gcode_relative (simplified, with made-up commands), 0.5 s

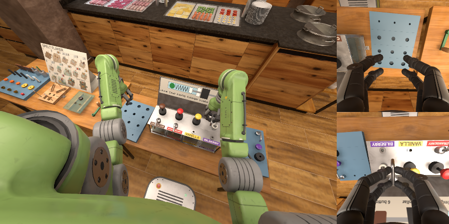R 493 -103 262, 0 -1 -100, 3 100 -1, 3, tips 18 -9 146, 18 10 146, -18 10 146, -18 -9 146. L 487 416 229, 0 0 -100, 4 100 0, 44, tips 18 30 146, 18 -30 147, -18 -30 147, -18 30 147. Base. Camera 102 22 836, 52 15 -84, 28 -96 0

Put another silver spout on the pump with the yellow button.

T1 G91 G1 X-66.8 Y63.2 Z-46.8 A0.0 B0.0 C0.0 S0.0
T2 G91 G1 X-0.9 Y0.0 Z0.4
